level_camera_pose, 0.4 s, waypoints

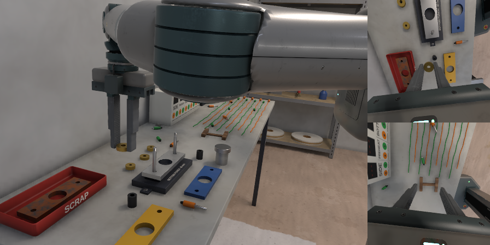R 159 227 1152, 0 100 0, 93 0 -37, 72. L -123 245 608, 0 100 -1, 93 0 -37, 31. Base. Camera 1194, 2 29 96, 100 -6 0
R540557538500600500593500463072 L469561402500600499593500463031 B500500500

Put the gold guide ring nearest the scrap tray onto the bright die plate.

L484563422500600499593500463000
